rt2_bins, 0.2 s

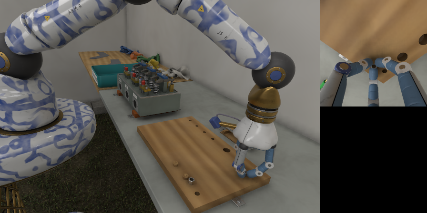R 530 -327 17, 0 0 -100, 98 21 0, 8, tips 0 -11 146, 10 6 146, -12 6 146. Base. Camera 163 -577 354, 41 82 -41, 90 -43 4

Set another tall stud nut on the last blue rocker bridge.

0 128 133 137 128 128 135 255 128 128 128 128 128 128 128 128 128 128 128 128
